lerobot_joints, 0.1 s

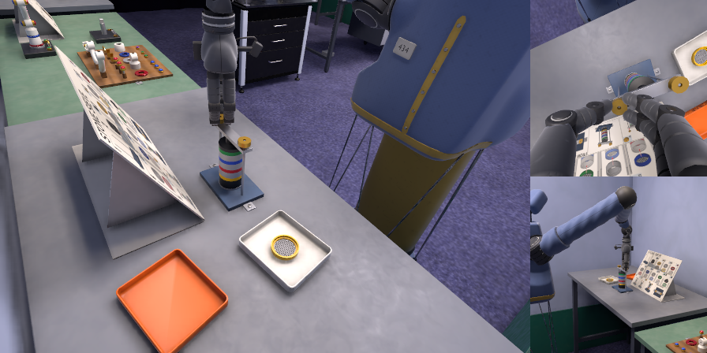R joints 129 30 -120 115 -67 26 106, 679 -119 1000, -1 0 -100, 41 91 0, 16, tips 0 -22 176, 15 15 178, -15 18 177. Torso joints 578. Base. Camera 968 431 1347, -47 -60 -65, -82 56 8
{"j1.pos": 128.6, "j2.pos": 29.6, "j3.pos": -120.4, "j4.pos": 115.1, "j5.pos": -67.3, "j6.pos": 26.2, "j7.pos": 106.2, "grip.pos": 10, "thumb_x.pos": 0.0, "thumb_y.pos": -21.6, "thumb_z.pos": 176.0, "index_x.pos": 15.2, "index_y.pos": 15.3, "index_z.pos": 177.6, "middle_x.pos": -15.2, "middle_y.pos": 18.4, "middle_z.pos": 177.4, "t1.pos": 577.5, "forward.pos": 0.0, "left.pos": 0.0, "turn_left.pos": 0.0}

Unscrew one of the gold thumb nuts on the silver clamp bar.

{"j1.pos": 130.0, "j2.pos": 28.9, "j3.pos": -122.5, "j4.pos": 115.0, "j5.pos": -65.4, "j6.pos": 27.0, "j7.pos": 82.1, "grip.pos": 1, "thumb_x.pos": 0.0, "thumb_y.pos": -5.8, "thumb_z.pos": 170.0, "index_x.pos": 15.2, "index_y.pos": 3.7, "index_z.pos": 172.8, "middle_x.pos": -15.2, "middle_y.pos": 6.1, "middle_z.pos": 172.7, "t1.pos": 576.4, "forward.pos": 0.1, "left.pos": 0.0, "turn_left.pos": 0.0}
